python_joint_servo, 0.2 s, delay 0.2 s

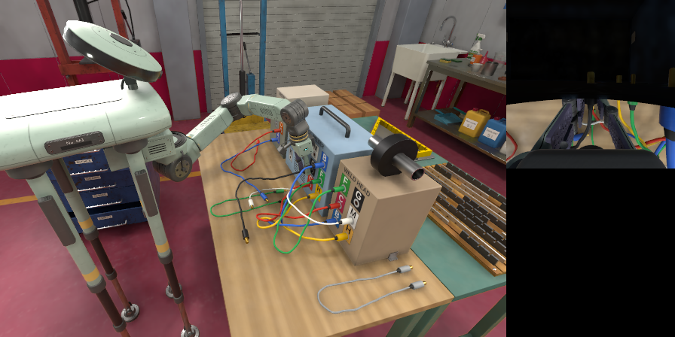R joints -24 109 71 106 82 98 109, 659 -259 966, 28 -7 -96, -25 -97 -1, 20. Torso joints 563. Base. Camera 63 -882 1549, 41 71 -57, 86 -50 0
arm.servo_j([-0.413, 1.902, 1.231, 1.849, 1.433, 1.703, 1.904])
arm.gripper.move(0.020)
torso.move(0.563)
base.move(0.000, 0.000, 0.000)

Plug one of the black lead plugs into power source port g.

arm.servo_j([-0.410, 1.904, 1.232, 1.846, 1.432, 1.705, 1.894])
arm.gripper.move(0.032)
